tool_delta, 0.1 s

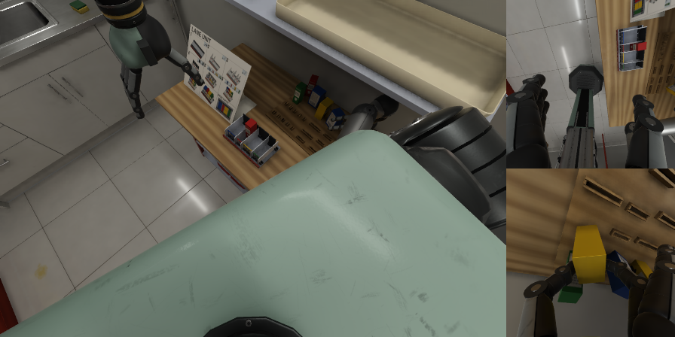R 447 714 499, 5 97 25, -93 -5 36, 36, tips 0 -28 145, 23 96 135, 0 25 146, -23 95 135. L -191 316 327, 0 100 0, 86 0 52, 126, tips 0 76 145, 23 -74 147, 0 -74 147, -23 -74 147. Base. Head -31 66. Camera 819, 0 91 40, 100 0 0

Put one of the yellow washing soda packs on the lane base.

R506506486501500503485t500519494i500493505m500471489r500493504 L500500500 B500500500
